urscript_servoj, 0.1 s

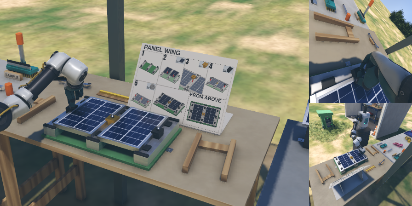R joints 40 35 75 59 -91 -47, 558 -403 72, 0 0 -100, 70 71 0, 2, tips 18 34 107, 18 60 108, 6 43 74, -10 40 66, -22 39 59. Torso joints 340. Base. Camera -515 -1292 811, 80 39 -47, 44 -90 2
servoj([0.6944, 0.6046, 1.3153, 1.0321, -1.5936, -0.8285])
rq_move(248)
set_thumb([0.018, 0.034, 0.107])
set_index([0.018, 0.060, 0.108])
set_middle([0.006, 0.043, 0.074])
set_ring([-0.010, 0.040, 0.066])
set_little([-0.022, 0.039, 0.059])
set_torso([0.340])
set_base([0.000, 0.000, 0.0000])

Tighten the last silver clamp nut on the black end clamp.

servoj([0.6939, 0.6053, 1.3146, 1.0338, -1.5942, -0.8282])
rq_move(249)
set_thumb([0.018, 0.033, 0.106])
set_index([0.018, 0.058, 0.107])
set_base([0.000, 0.000, -0.0004])
